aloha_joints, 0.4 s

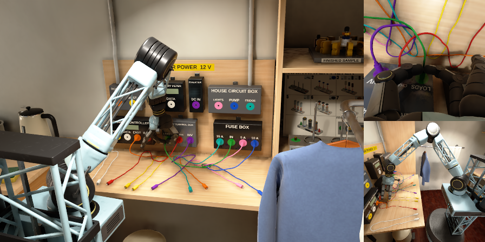R joints 42 41 55 107 -53 44 -62, 759 -32 100, 24 -2 -97, -18 98 -7, 0, tips 0 -15 159, 30 115 165, 0 9 161, -30 115 165. Torso joints 461. Base. Camera -755 -720 836, 87 34 -35, 35 -94 -5
[0.737, 0.719, 0.952, 1.862, -0.931, 0.760, -1.074, 0.00, 0.000, -0.015, 0.159, 0.030, 0.115, 0.165, 0.000, 0.009, 0.161, -0.030, 0.115, 0.165, 0.461, 0.000, 0.000, 0.000]

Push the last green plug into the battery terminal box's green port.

[0.765, 0.694, 0.975, 1.886, -0.915, 0.761, -1.084, 0.12, 0.000, -0.023, 0.159, 0.030, 0.125, 0.157, 0.000, 0.020, 0.160, -0.030, 0.125, 0.157, 0.461, 0.000, 0.000, 0.000]
